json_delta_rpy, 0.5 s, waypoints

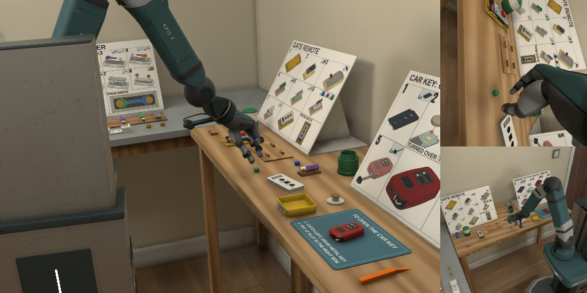R 217 -454 53, -25 -32 -91, 74 -68 3, 14, tips 15 27 125, 15 68 126, 6 43 74. Base. Camera -1026 -207 514, 94 -12 -32, -15 -99 -7

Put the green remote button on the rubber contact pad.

{"arm": {"position": {"x": 13.9, "y": -3.1, "z": -30.0}, "rotation": {"roll": 0.0, "pitch": -0.1, "yaw": 1.1}, "thumb": {"thumb_x": 0.2, "thumb_y": 0.0, "thumb_z": 0.0}, "index": {"index_x": -0.1, "index_y": 0.0, "index_z": 0.0}, "middle": {"middle_x": -0.3, "middle_y": -0.7, "middle_z": -0.5}}, "base": {"forward": -0.1, "left": 0.0, "turn_left": 0.0}}
